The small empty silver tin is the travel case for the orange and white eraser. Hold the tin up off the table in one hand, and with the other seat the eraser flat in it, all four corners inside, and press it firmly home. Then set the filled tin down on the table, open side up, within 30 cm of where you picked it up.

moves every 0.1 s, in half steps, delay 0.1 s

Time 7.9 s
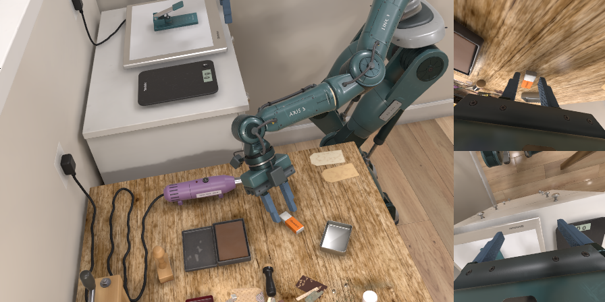C541 R482663587501600500511500401110e504619657 L509717435530586460580500560038e559663492

hold
L500500500
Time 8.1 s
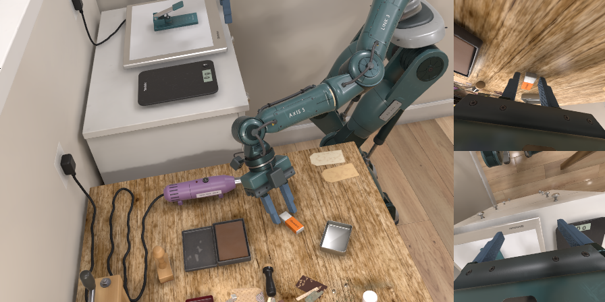C541 R482663587501600500511500401110e504619657 L509717435530586460580500559038e559663492

L500500500500500500462
hold
hold
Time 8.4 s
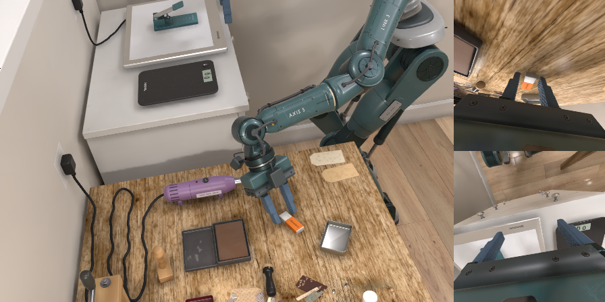C541 R482663587501600500511500401110e504619657 L509717435530586460580500559028e559663492

hold
hold
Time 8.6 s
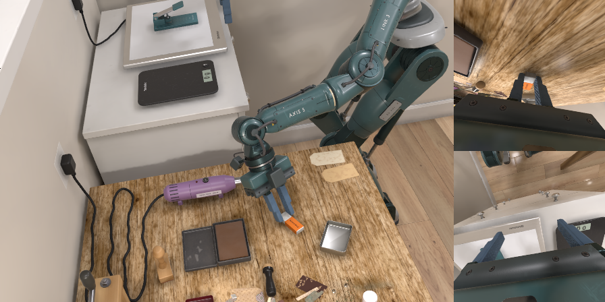C541 R482663587501600500511500401110e504619657 L509717435530586460580500559021e559663492

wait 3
R500500500500500500496 L501490502
R500500500500500500492 L501480504500502500500
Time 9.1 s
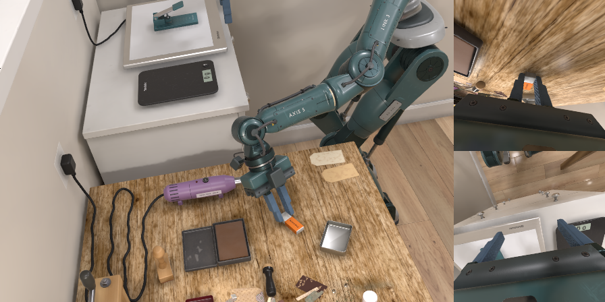C541 R482663587501600500511500401110e504619657 L509717435530586460580500559021e559663492

L500460510500510500500e525494480
R500500500500500500496 L498444517500520500500e539490472
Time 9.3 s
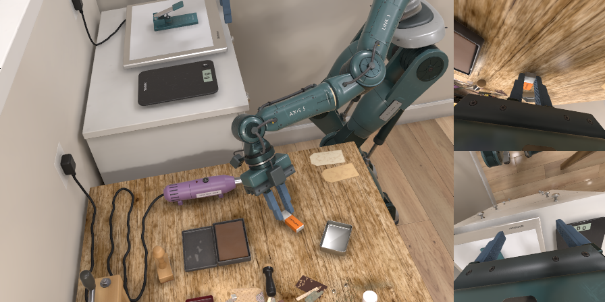C541 R482663587501600500511500401102e504619657 L509714436529586459581500558021e562662490

R500496500500504497500 L496428524500540500500
R500492497501508494495 L495424535502558499500
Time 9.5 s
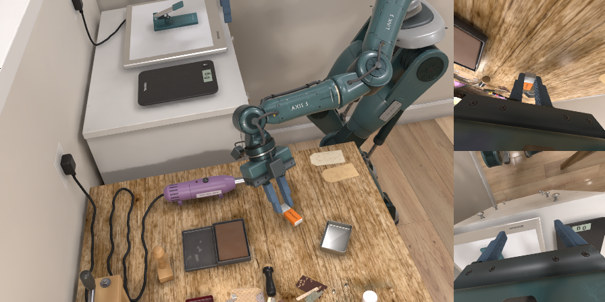C541 R482663587501600500511500401098e504619657 L509708437525586457586500551021e567661486

R499488493501518492500 L492424545502568499500
R497486487500526487496 L490428552502570499500
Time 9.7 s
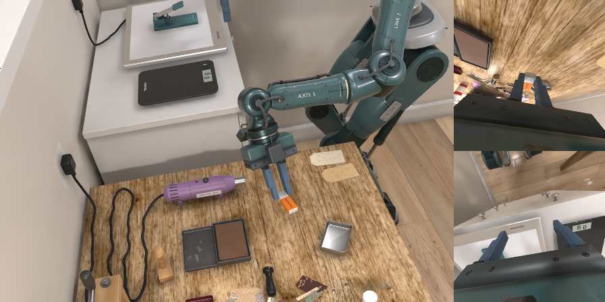C541 R482662586504600501507501400093e505619655 L508700441515587452595500530021e575659483

R495484481499528486500 L488432558500570500500
R495486478498528484496 L486436562500570500500
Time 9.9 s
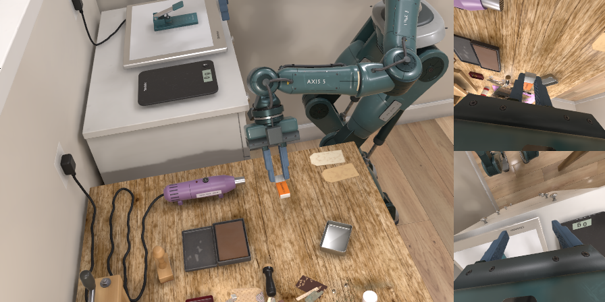C541 R482661585509600500497500400089e505618652 L507692447502587450600500505021e581655480

R496486475498530484500 L484442566500570500500
R494488474498530484496 L482446571500570500500
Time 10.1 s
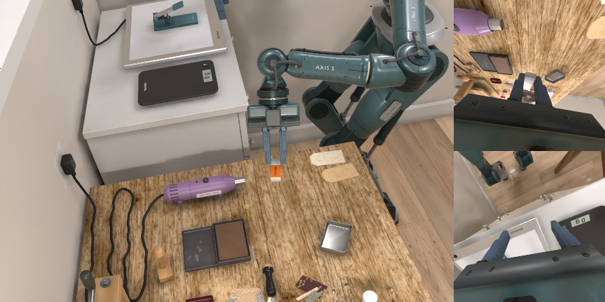C541 R481659582514599498486500401085e506618649 L505686453490586451598500480021e586651477

R494488474496530485500 L482452573502570499500e533452484
R494488474496528485496 L480456575502570499500
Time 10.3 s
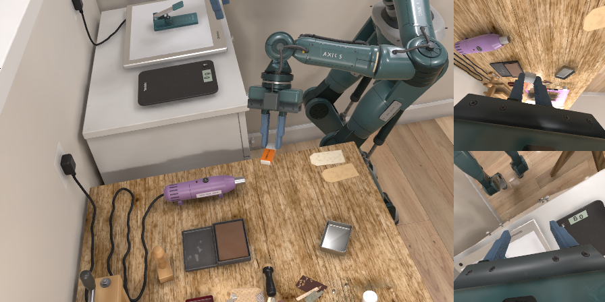C541 R481658580520598495476500403081e507618645 L503680461478586455590500456021e589646476

R494490474494528487500 L480460577500570500500
R495490471494528487496 L477464580500570500500
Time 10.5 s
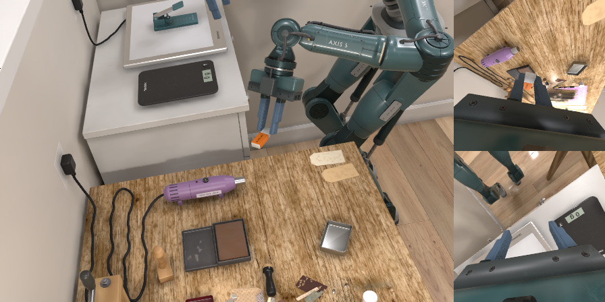C541 R480656577524597492466501406077e507618642 L501676469468587462576500435021e592642475

R493490472493530488500 L478466581500570500500
R493492472493530488496 L478468581501570502500
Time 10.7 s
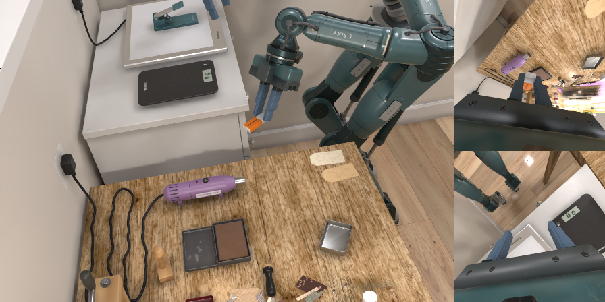C541 R480655574528595487456500410073e508618640 L499672477460587471558499418021e592640474

R493492472492530486500 L478472581501570502500
R495492471490528487496 L475476581500570500500
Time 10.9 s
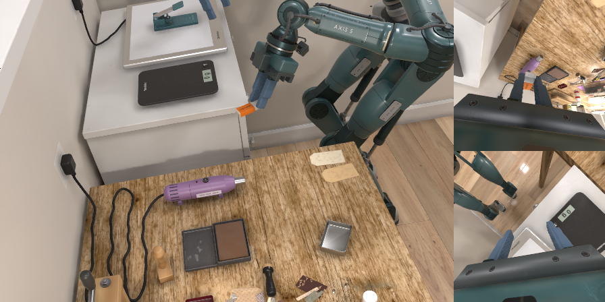C541 R479655571530594481447500415069e509618638 L497669485453587482535500406021e592640474

R493494472490528487500 L475480584500570500500
R495496471490530487495 L476482585500570500500
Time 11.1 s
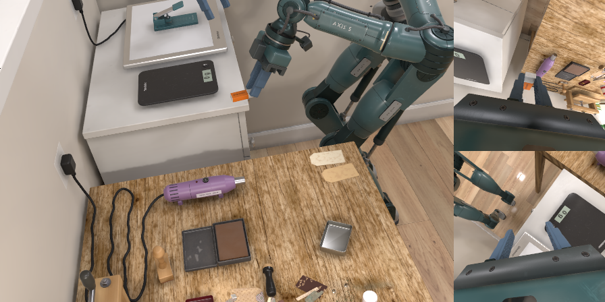C541 R478654568532591475438500421065e509618637 L494667494450587495511500401021e588644475

R495496471488530489500 L475484584500570500500
R495496471488528492496 L475486584500570500500
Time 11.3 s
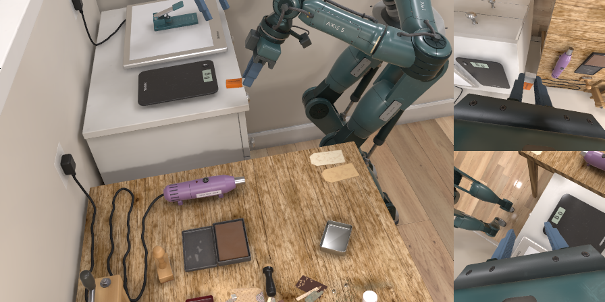C541 R478653565533589468430501429060e509619637 L492665503451587507486500401021e583647477

R493496472488528492500 L475488584500570500500
R495498471487530490496 L475490584498568501500
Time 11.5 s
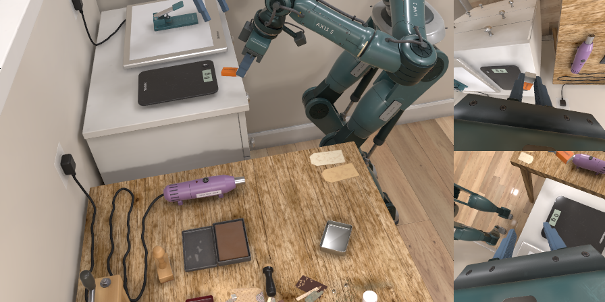C541 R477653562532586461423500436056e508621638 L489663512454587520461501408021e575651479

R495502471487530490500 L473494585498568501500
R496504472487530493496 L473496585500570500500
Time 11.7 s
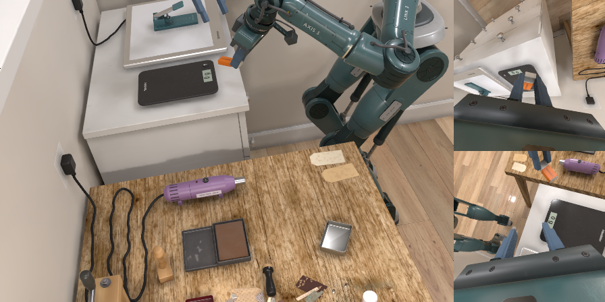C541 R476653559531583454416500445052e508623640 L487662521460587530440500420021e567653483

R497508477487528493500 L475498584500570500500
R498510484485528494500 L473500582500566503500
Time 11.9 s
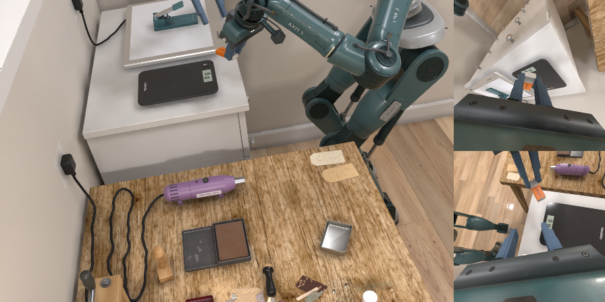C541 R476653556527580447411500454048e507625643 L484662530470587539422501438021e558654487

R500508490488522494500 L478502571500550503500
R502504496493514498500 L481502556500532500500
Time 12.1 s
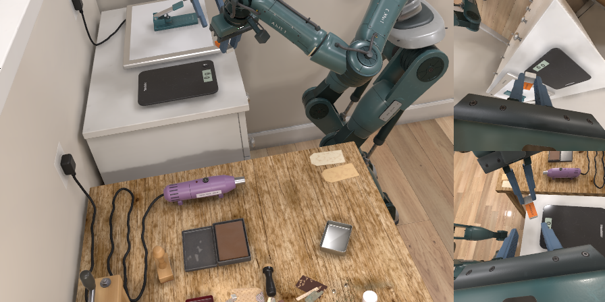C541 R476655555524577441407500463048e506628647 L481662538479586545409500458021e551655492

R500502497497506500500 L487502536500514500500
L492502522
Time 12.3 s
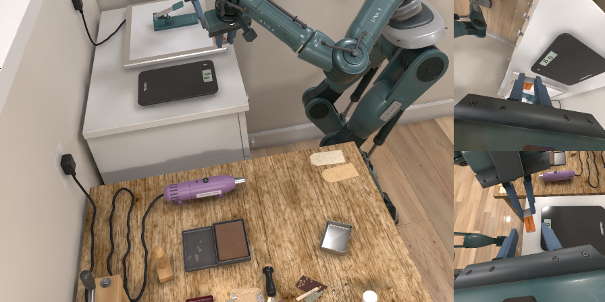C541 R476655554522576438406500467048e505629649 L479663544483587547406500466021e548655495

hold
L500500503500500500500
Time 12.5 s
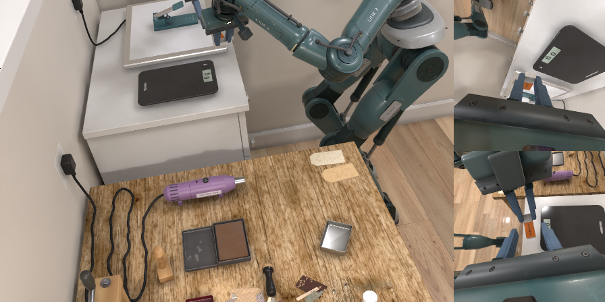C541 R476655554522575438406500467048e505629649 L479663545483587547406500466021e547655496

hold
hold
R503510498
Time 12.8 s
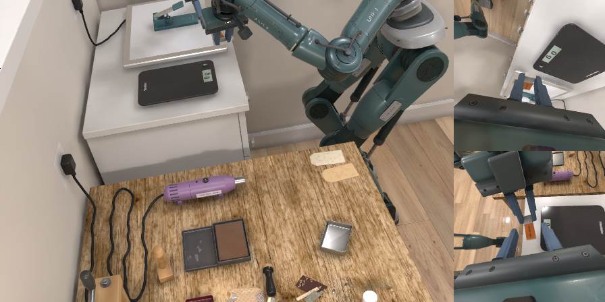C541 R476655554522576438406500467048e505629649 L479663546483587547406500467021e547655496

R505522496500500500496
R505530493
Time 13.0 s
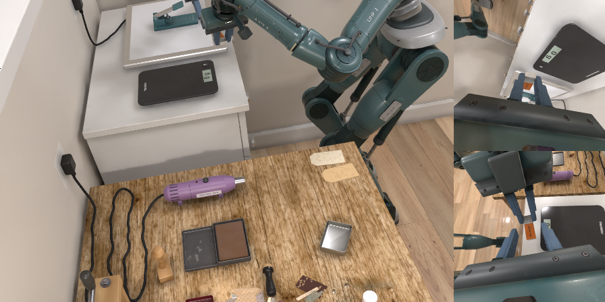C541 R476656554522576438406500467048e505630649 L479663546483587547406500467021e547655496

R504530492500500500491
R504524492
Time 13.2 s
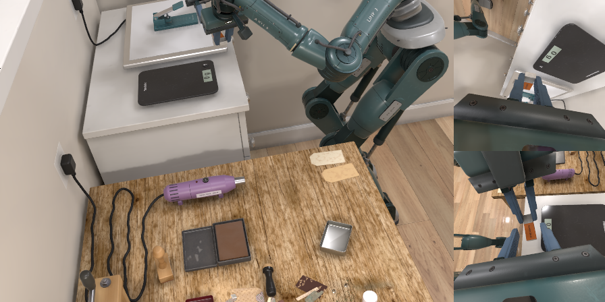C541 R477659553522576438406500467040e505632649 L479663546483587547406500467021e547655496

R503516495
hold
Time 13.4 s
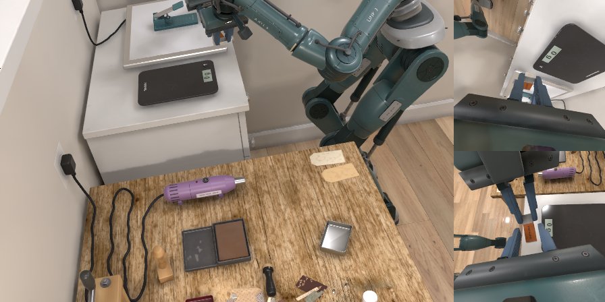C541 R477662552522575438406500467036e506633648 L479663546483587547406500467021e547655496

hold
R499500498500500500464
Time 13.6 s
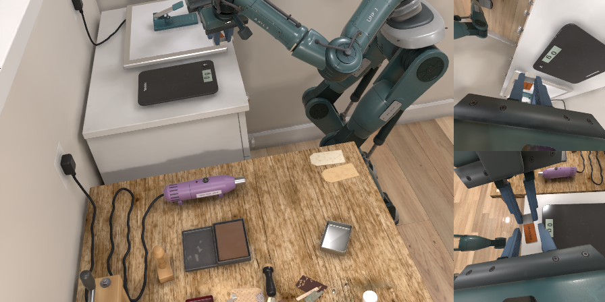C541 R477662552522576438406500467036e506633648 L479663546483587547406500467021e547655496

hold
R500500500
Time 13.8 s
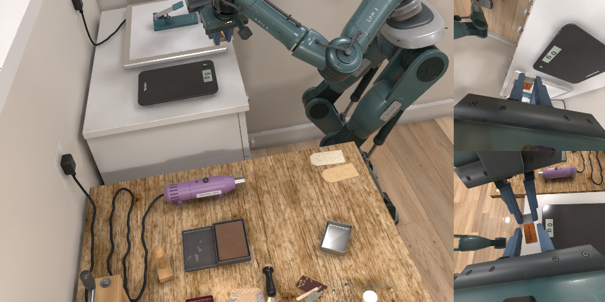C541 R477662552522576438406500467023e506633648 L479663546483587547406500466021e547655496

hold
hold
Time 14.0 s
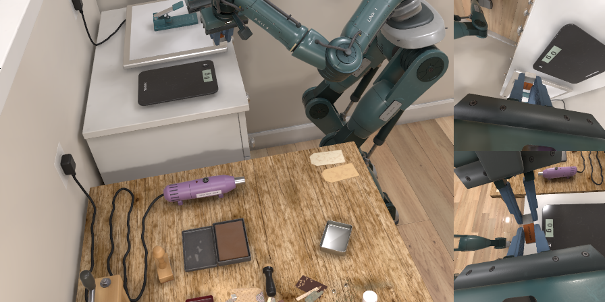C541 R477662552522576438406500467021e506633648 L479663546483587547406500466021e547655496

hold
L500500500500500500521
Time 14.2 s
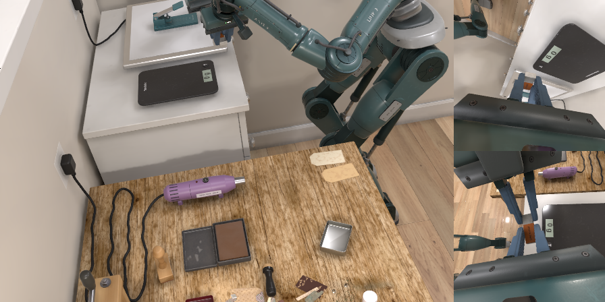C541 R477662552522576438406500467021e506633648 L479663546483587547406500466021e547655496

hold
hold
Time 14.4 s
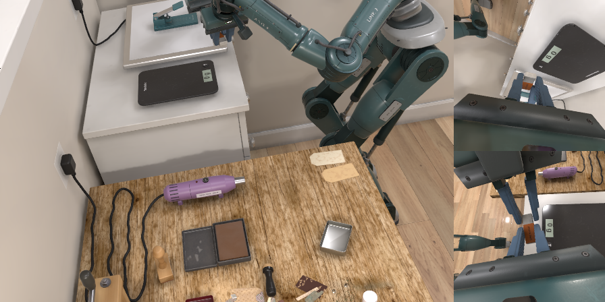C541 R477662552522576438406500467021e506633648 L479663546483587547406500466034e547655496

hold
hold
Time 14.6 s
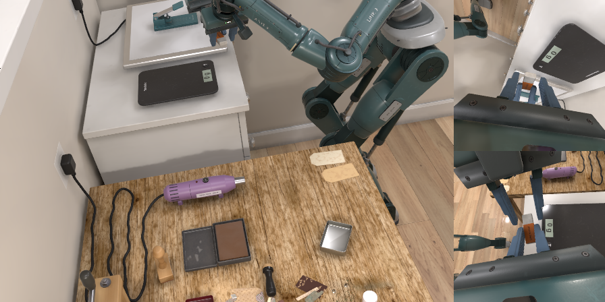C541 R477662552522576438406500467021e506633648 L479663546483587547406500466042e547655496

hold
L501498494500500500512
L502494483
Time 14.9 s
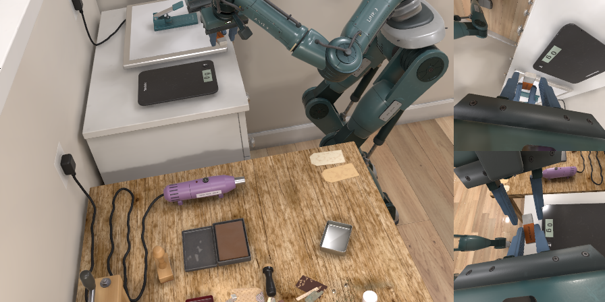C541 R477662552522576438406500467021e506633648 L479663545483587547406500467042e547655495

L503488459500500500524
L509482431e526476469
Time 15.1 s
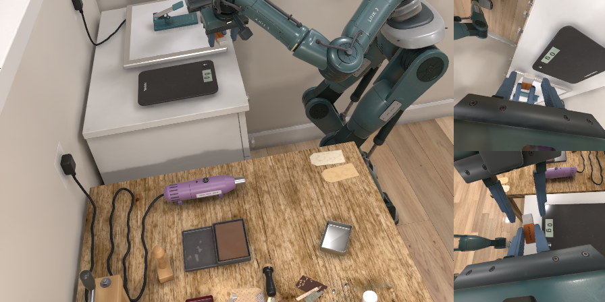C541 R477662552522575438406500467021e506633648 L479662542483587547406500467060e548654494

L518484407500496500518e545466454
L527490389499488498500e561470449
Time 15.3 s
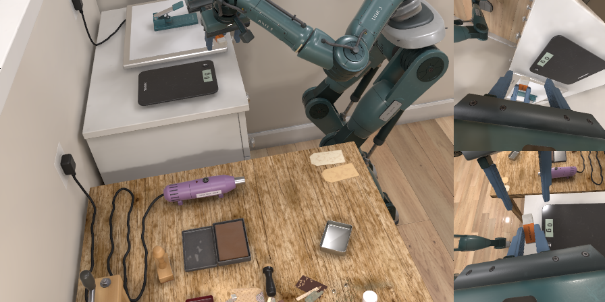C541 R477662552522575438406500467021e506633648 L481660532483587547406500466075e553650490

L532500383499472498507
L534508379499454498500
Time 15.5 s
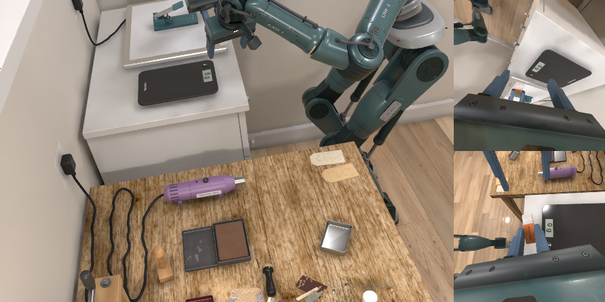C541 R477662552522575438406500467021e506633648 L484659520479587545409500457082e560648484

L538514381499444498500
L539518382498440497500
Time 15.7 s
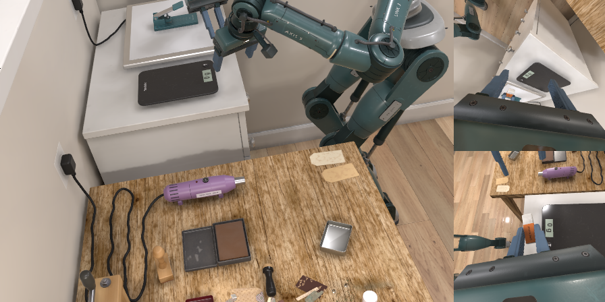C541 R477662552522575438406500467021e506633648 L488661507471587540420500440082e571646479

L540524384498438497500
L542530385498438497500
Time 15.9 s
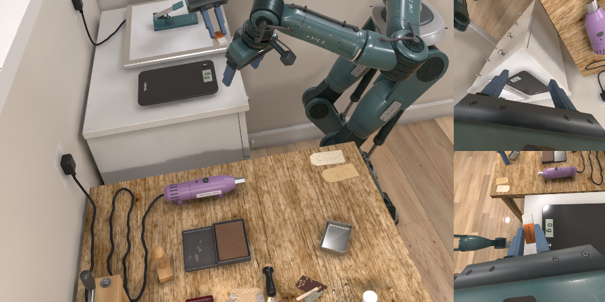C541 R477662552522575438406500467021e506633648 L492663495464588531435501424082e582643476

L546534387498438497500
L545536390499438496500
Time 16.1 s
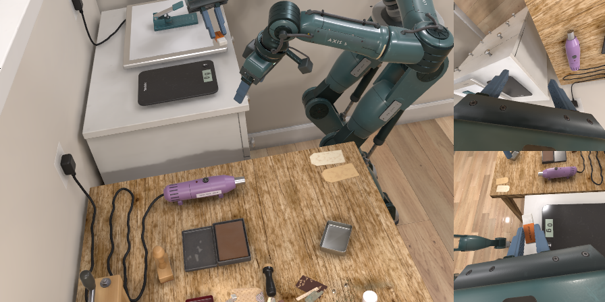C541 R477662552522575438406500467021e506633648 L497667483459588522454500411082e592635473

L545538390499438496500e571380502
L547542389500438497500e546402510
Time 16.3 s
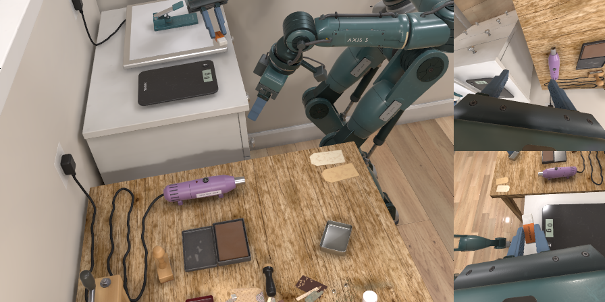C541 R477662552522575438406500467021e506633648 L501670472456589512475501403082e600622473

L548544390500438497500e530428512
R500500500 L549548392500438497500e517456509
